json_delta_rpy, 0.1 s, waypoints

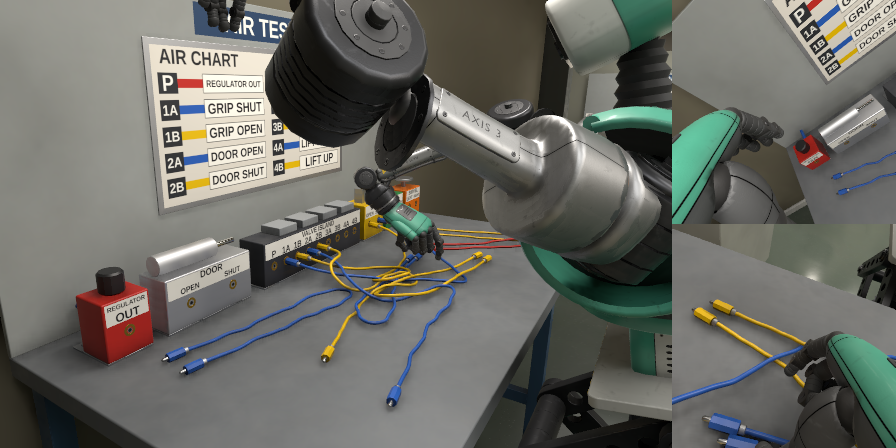R 477 -285 37, 0 -38 -93, -100 3 -2, 46, tips 16 5 121, 15 89 124, 6 43 74, -10 40 66, -21 39 59. L 470 239 487, 0 0 -100, -100 0 0, 96, tips 15 12 123, 21 -106 124, 4 -106 125, -13 -107 122, -28 -104 102. Base. Camera 39 727 404, 54 -80 -27, -83 -56 0

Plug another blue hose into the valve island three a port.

{"right": {"position": {"x": -6.9, "y": 7.4, "z": -1.6}, "rotation": {"roll": 0.1, "pitch": 0.2, "yaw": -0.1}, "grip": 0.51, "thumb": {"thumb_x": 0.6, "thumb_y": -1.7, "thumb_z": 2.8}, "index": {"index_x": -0.3, "index_y": 2.3, "index_z": 0.9}, "middle": {"middle_x": 0.0, "middle_y": 0.2, "middle_z": -0.3}, "ring": {"ring_x": -0.1, "ring_y": 0.1, "ring_z": -0.4}, "little": {"little_x": 0.3, "little_y": 0.0, "little_z": 0.2}}, "left": {"position": {"x": -0.3, "y": -0.2, "z": 0.2}, "rotation": {"roll": 0.0, "pitch": -0.2, "yaw": 0.0}}, "base": {"forward": 0.1, "left": 0.0, "turn_left": 0.0}}
